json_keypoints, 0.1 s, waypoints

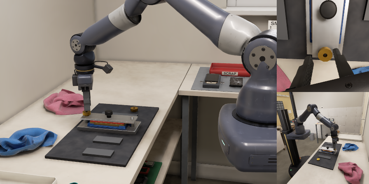R 603 -274 91, 0 0 -100, -15 99 0, 40. Base. Camera 323 979 557, 7 -95 -32, -100 -7 -2
{"arm": {"points": [602.9, -273.8, 210.8, 607.5, -303.8, 90.9, 598.5, -244.4, 90.7]}, "base": [0.0, 0.0, 0.000]}

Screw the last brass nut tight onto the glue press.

{"arm": {"points": [568.2, -305.5, 223.0, 592.4, -326.1, 103.1, 544.3, -285.2, 102.9]}, "base": [0.3, -0.2, 0.000]}
